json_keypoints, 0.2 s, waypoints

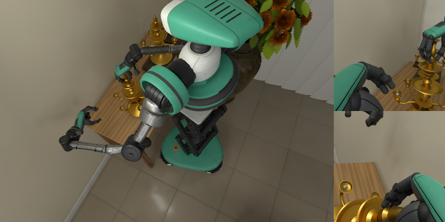R 385 171 1067, 6 -3 -100, 57 82 1, 22, tips 14 24 124, 23 58 124, 5 62 125, -10 43 56, -22 42 51. L 349 423 1055, -9 -74 -67, -85 41 -34, 43, tips 15 -17 124, 24 -76 126, 7 -75 126, -10 -40 66, -21 -39 60. Base. Camera -317 461 2022, 36 -28 -89, -74 -67 -9
{"right": {"points": [377.8, 174.2, 1186.7, 372.8, 153.4, 1066.9, 396.6, 187.6, 1067.2], "thumb": [14.2, 23.6, 124.0], "index": [22.8, 58.2, 124.5], "middle": [4.9, 62.2, 125.2], "ring": [-10.1, 43.3, 55.6], "little": [-22.0, 42.1, 50.9]}, "left": {"points": [359.6, 511.5, 1135.6, 321.9, 436.1, 1044.6, 375.4, 410.1, 1065.9], "thumb": [14.7, -17.4, 124.2], "index": [24.1, -75.8, 125.8], "middle": [6.6, -75.3, 125.5], "ring": [-9.6, -40.1, 65.8], "little": [-21.0, -38.7, 59.9]}, "base": [0.0, 0.0, 0.000]}

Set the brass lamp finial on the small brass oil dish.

{"right": {"points": [383.7, 178.8, 1187.4, 377.3, 164.1, 1067.7, 399.9, 178.4, 1067.7], "thumb": [12.8, 43.6, 118.3], "index": [22.9, 56.4, 123.3], "middle": [5.0, 46.7, 117.7], "ring": [-10.3, 43.5, 55.4], "little": [-21.2, 41.4, 50.7]}, "left": {"points": [360.1, 511.1, 1135.6, 322.4, 435.7, 1044.6, 376.0, 409.6, 1065.9], "thumb": [14.9, -17.2, 124.2], "index": [24.0, -76.2, 125.7], "ring": [-9.7, -40.1, 65.5], "little": [-20.8, -38.6, 59.9]}, "base": [0.2, -0.1, 0.000]}
